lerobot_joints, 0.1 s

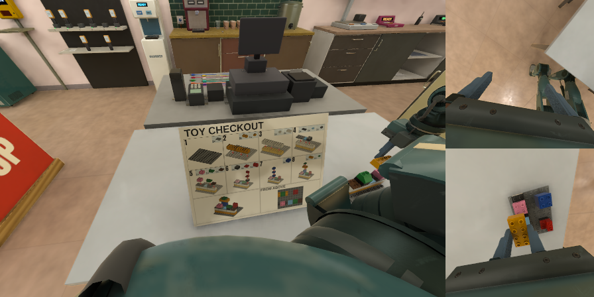R joints 106 128 -95 99 -98 98 -105, 136 -646 132, 1 0 -100, -97 24 0, 31. L joints 107 99 -81 131 105 -111 34, 261 400 247, 0 0 -100, 0 -100 0, 110. Torso joints 352. Base. Head -29 45. Camera 101 -39 502, 62 -34 -70, -48 -88 0
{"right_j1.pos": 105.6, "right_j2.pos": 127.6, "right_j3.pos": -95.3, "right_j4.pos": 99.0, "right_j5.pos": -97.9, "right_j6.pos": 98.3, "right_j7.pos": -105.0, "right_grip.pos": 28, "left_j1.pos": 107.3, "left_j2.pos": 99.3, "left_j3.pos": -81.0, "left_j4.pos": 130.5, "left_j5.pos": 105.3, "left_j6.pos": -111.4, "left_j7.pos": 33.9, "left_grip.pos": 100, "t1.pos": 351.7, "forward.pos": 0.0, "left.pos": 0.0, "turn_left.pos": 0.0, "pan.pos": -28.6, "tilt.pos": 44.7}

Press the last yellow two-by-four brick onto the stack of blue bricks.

{"right_j1.pos": 100.1, "right_j2.pos": 133.6, "right_j3.pos": -92.8, "right_j4.pos": 98.2, "right_j5.pos": -95.9, "right_j6.pos": 95.8, "right_j7.pos": -112.7, "right_grip.pos": 0, "left_j1.pos": 107.4, "left_j2.pos": 99.2, "left_j3.pos": -80.9, "left_j4.pos": 130.5, "left_j5.pos": 105.4, "left_j6.pos": -111.5, "left_j7.pos": 34.0, "left_grip.pos": 100, "t1.pos": 350.5, "forward.pos": 0.0, "left.pos": 0.0, "turn_left.pos": 0.0, "pan.pos": -28.5, "tilt.pos": 44.7}
